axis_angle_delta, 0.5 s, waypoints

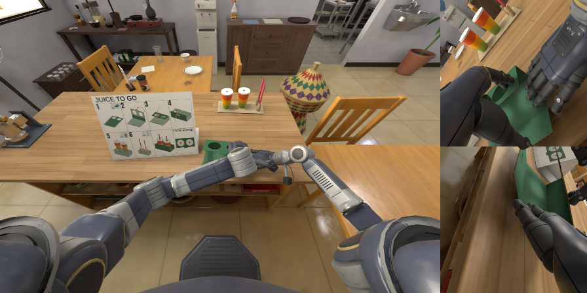R 469 -183 -19, 18 2 -98, 29 96 8, 29, tips 56 104 75, 26 143 98, 4 153 102, -18 145 97, -40 123 85. L 455 -79 80, 12 10 -99, -97 21 -10, 96, tips 15 12 123, 24 -106 124, 6 -107 126, -10 -40 66, -21 -39 59. Base. Head 0 52. Camera 107 -1 619, 62 0 -79, 0 -100 0

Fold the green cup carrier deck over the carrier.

right position: -0.1 -0.3 -0.7; rotation: -0.94 0.35 0.04 2.8; gripper: 1.5; thumb: 0.0 0.0 0.0; index: 0.1 -0.6 0.5; middle: 0.1 -0.6 0.6; little: 0.0 0.0 0.0
left position: -0.8 0.2 -2.8; rotation: -0.08 -1.00 -0.06 13.0; thumb: 0.0 -0.1 0.0; index: 0.0 0.1 0.0; middle: 0.0 0.0 -0.1; ring: 0.0 0.0 -0.1; little: -0.1 0.0 -0.1
base: 0.0 0.0 0.0
